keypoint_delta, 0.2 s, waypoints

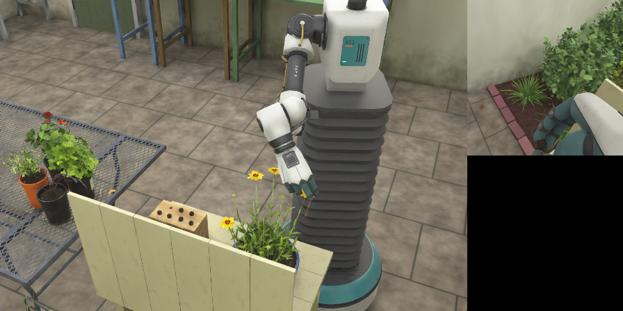R 194 837 961, 38 92 4, 16 -3 -99, 7, tips 16 35 124, 23 57 125, 6 56 125, -10 42 56, -22 41 51. Base. Camera 1269, -1 59 80, 100 2 0

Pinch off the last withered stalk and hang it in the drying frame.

R458476522502500474494499487t501516494i499493497m499492496r500500500l501499500 B500500500
